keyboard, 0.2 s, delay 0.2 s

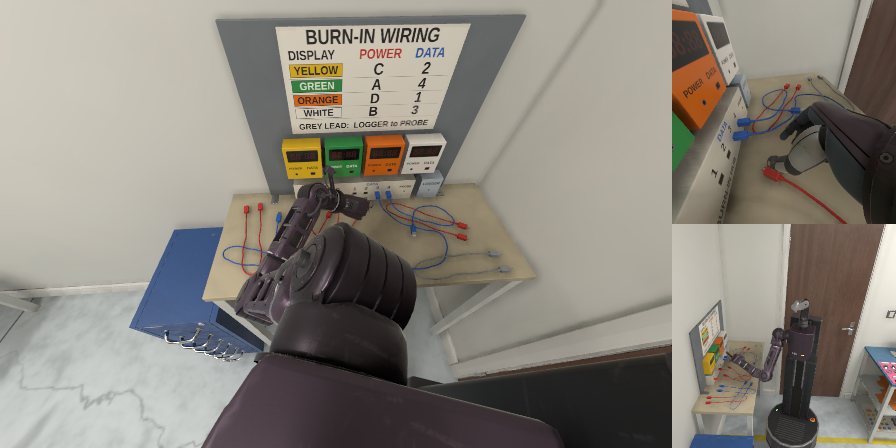R 81 519 485, 25 72 64, 93 0 -37, 16, tips 13 20 105, 12 59 105, 5 37 62, -8 34 55, -18 33 50. Base. Head -78 52. Camera 606, 0 79 61, 100 0 0

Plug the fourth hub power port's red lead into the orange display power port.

> a2 f19 s1 e1
